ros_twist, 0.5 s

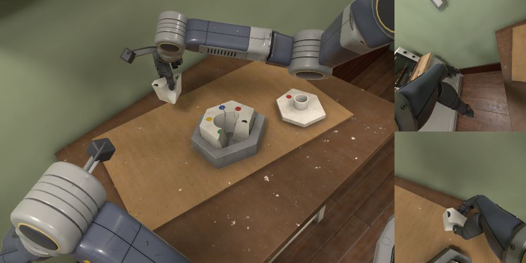R 593 -359 159, 0 0 -100, 65 -76 1, 26, tips 15 25 124, 24 66 126, 6 65 125, -10 43 56, -22 42 51. L 523 174 265, 0 0 -100, -100 0 0, 96, tips 15 12 123, 21 -106 124, 4 -106 125, -13 -107 122, -28 -104 102. Base. Camera 184 305 755, 33 -61 -72, -93 -33 -14

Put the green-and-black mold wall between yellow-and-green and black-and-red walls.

right_twist: {linear: {x: -0.081, y: 0.032, z: 0.008}, angular: {x: 0.00, y: 0.01, z: 1.31}}
right_gripper: {position: 0.011}
right_thumb: {thumb_x: 0.000, thumb_y: 0.000, thumb_z: 0.000}
right_index: {index_x: 0.000, index_y: 0.000, index_z: 0.000}
right_middle: {middle_x: 0.000, middle_y: 0.000, middle_z: 0.000}
right_ring: {ring_x: 0.000, ring_y: 0.000, ring_z: 0.000}
right_little: {little_x: 0.000, little_y: 0.000, little_z: 0.000}
left_twist: {linear: {x: 0.000, y: 0.000, z: 0.000}, angular: {x: 0.00, y: 0.00, z: 0.00}}
left_gripper: {position: 0.096}
left_thumb: {thumb_x: 0.000, thumb_y: 0.000, thumb_z: 0.000}
left_index: {index_x: 0.000, index_y: 0.000, index_z: 0.000}
left_middle: {middle_x: 0.000, middle_y: 0.000, middle_z: 0.000}
left_ring: {ring_x: 0.000, ring_y: 0.000, ring_z: 0.000}
left_little: {little_x: 0.000, little_y: 0.000, little_z: 0.000}
cmd_vel: {linear: {x: 0.000, y: 0.000}, angular: {z: 0.000}}
